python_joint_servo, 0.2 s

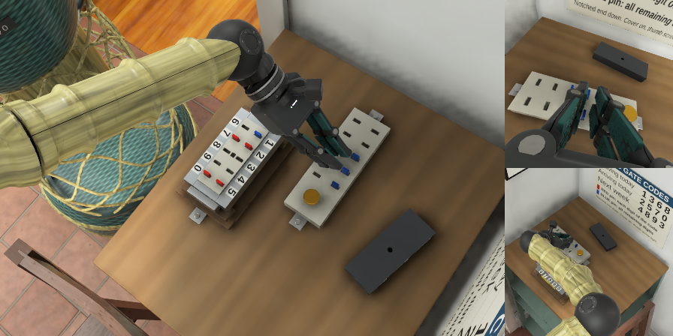R joints 111 -1 66 103 54 65 106, 722 296 61, 71 18 -68, 25 -97 0, 14. Torso joints 593. Camera 954 64 858, -34 14 -93, 62 77 -11
arm.servo_j([1.933, -0.021, 1.143, 1.791, 0.943, 1.141, 1.842])
arm.gripper.move(0.014)
torso.move(0.593)

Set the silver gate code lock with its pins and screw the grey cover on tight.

arm.servo_j([1.930, -0.021, 1.141, 1.794, 0.937, 1.141, 1.847])
